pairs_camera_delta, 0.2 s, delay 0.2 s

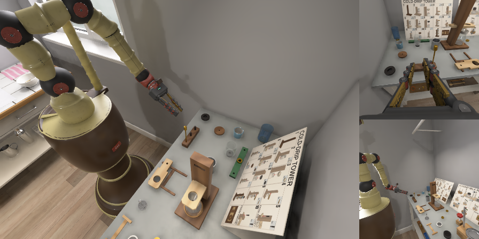R -12 -51 985, 71 70 -7, -63 58 -52, 26. Base. Camera 838, -8 -67 -74

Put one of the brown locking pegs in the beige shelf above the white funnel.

position x=+38 y=+19 z=+45 rotation rx=-6.0 ry=+13.4 rz=-0.9 | base forward=+0 left=+0 turn_left=+0.0
